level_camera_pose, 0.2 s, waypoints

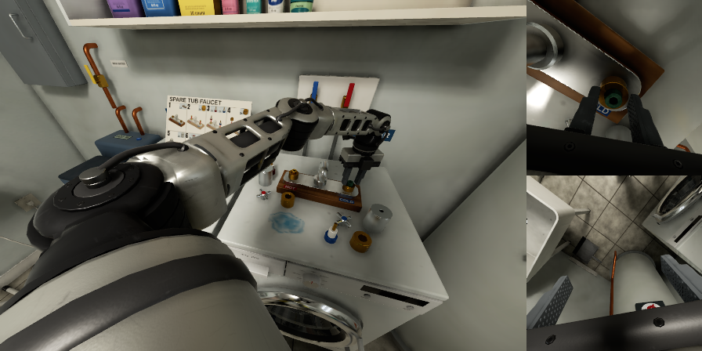R 439 54 -155, 0 100 0, -58 0 82, 110. L 307 391 474, 0 100 0, 100 0 3, 35. Base. Head 55 38. Camera 474, 0 61 79, 100 0 0
R610513211500600500442500582110 L577598369500600500600500503035 B500500500 E500500

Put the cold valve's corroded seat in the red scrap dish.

L577598368500600500600500503000
